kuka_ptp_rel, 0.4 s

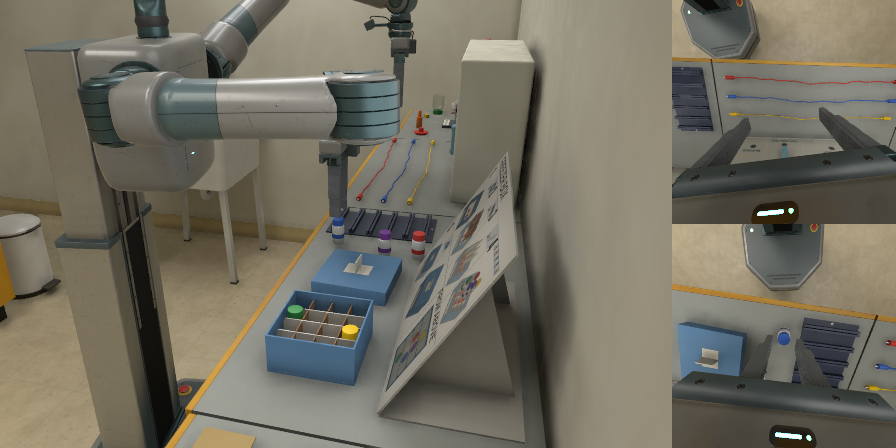R joints 94 17 -95 124 -89 85 -63, 428 -3 86, 0 -1 -100, 18 98 -1, 42. L joints -33 128 30 99 120 -77 26, 561 448 242, 0 0 -100, 0 100 0, 128. Torso joints 732. Base. Camera 520 -1123 539, -8 91 -40, 100 8 -1

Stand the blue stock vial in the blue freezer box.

R: PTP_REL {A1 -0.01, A2 -0.13, A3 -0.27, A4 -0.03, A5 -0.15, A6 -0.21, A7 0.10}
L: PTP_REL {A1 -0.08, A2 -0.05, A3 -0.02, A4 -0.03, A5 -0.05, A6 0.06, A7 -0.05}
